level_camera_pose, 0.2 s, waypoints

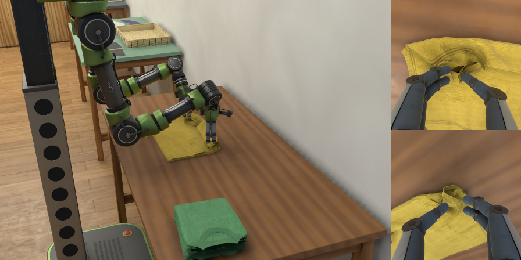R 48 818 1635, 0 100 0, -13 0 -99, 27, tips 0 -22 145, 12 21 147, -12 21 146. L -56 830 1902, 13 99 4, 31 0 -95, 20, tips 0 19 146, 12 -18 147, -12 -18 147. Base. Camera 876, -1 43 90, 100 3 0
R512705659500600500487500401027t500500500i500500500m500500500 L486708726513599504531500405020t500500500i500500500m500500500 B500500500

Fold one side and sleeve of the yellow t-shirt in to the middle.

R513706659500600500503500400027 L486708726514599505531500405020 B500499500
